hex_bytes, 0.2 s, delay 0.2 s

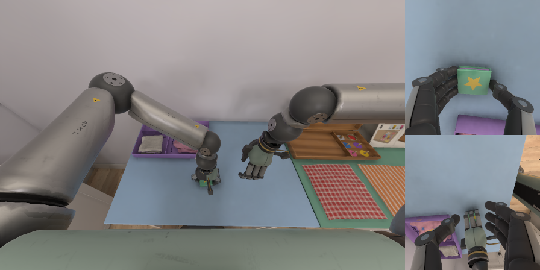R 167 487 228, -18 98 0, -2 0 -100, 47, tips 0 -33 145, 23 32 147, 0 32 146, -23 32 147. L 17 648 237, 1 100 6, -100 2 -8, 56, tips 0 39 145, 23 -35 147, 0 -35 147, -23 -34 146. Base. Head 0 52. Camera 1451, 0 79 62, 100 0 0

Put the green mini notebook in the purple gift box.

8008008008008008009FC8008008008008008008008008008008008007E780B73E800800800AC2800800800800800800800800800800800800800800800800800
